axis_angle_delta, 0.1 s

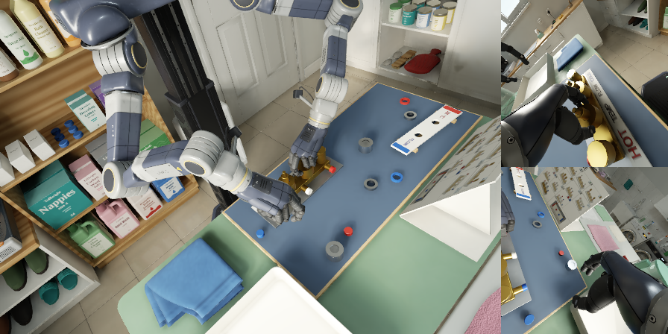R 542 -170 188, 0 0 -100, 82 57 0, 52, tips 15 13 124, 24 80 125, 6 80 126, -10 40 66, -21 39 60. L 415 42 79, 0 1 -100, 1 100 1, 42, tips 15 -20 124, 24 -77 125, 6 -76 125, -10 -40 59, -21 -39 54. Base. Camera 894 -388 780, -62 33 -71, 64 74 -22

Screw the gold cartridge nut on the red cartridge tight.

right position: 0.0 0.0 0.0; gripper: 5.2; thumb: 0.0 -0.1 0.0; index: 0.0 0.0 0.0; middle: 0.0 0.0 0.0; ring: 0.0 0.0 0.0; little: 0.0 0.0 0.0
left position: -0.1 0.0 0.0; rotation: 0.00 0.00 -1.00 23.4; gripper: 2.7; thumb: 0.4 -3.5 -1.2; index: -0.2 2.1 -0.5; middle: 0.0 1.8 -0.6; ring: 0.0 -0.1 -0.1; little: 0.0 -0.1 -0.1
base: 0.0 0.0 0.0
